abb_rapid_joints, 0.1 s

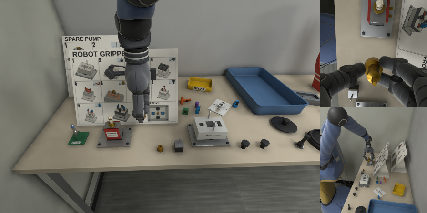R joints 149 17 -123 130 -43 35 -154, 512 9 134, 0 2 -100, 100 -8 0, 19, tips 0 -25 175, 15 18 178, -15 15 177. Torso joints 455. Camera 139 -13 461, 77 -8 -64, -11 -99 0
MoveAbsJ [149.4,16.8,-123.2,129.7,-43.0,35.4,-153.7], vmax, fine, tool0;
g_MoveTo 18.9;
Set_thumb [0.0,-24.8,175.5];
Set_index [15.2,18.3,177.6];
Set_middle [-15.2,14.9,176.6];
Set_torso [455.1];

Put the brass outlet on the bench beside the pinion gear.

MoveAbsJ [146.5,17.8,-124.6,132.4,-43.9,30.7,-146.4], vmax, fine, tool0;
g_MoveTo 4.0;
Set_thumb [0.0,-5.5,168.0];
Set_index [15.2,-0.1,170.1];
Set_middle [-15.2,2.2,171.5];
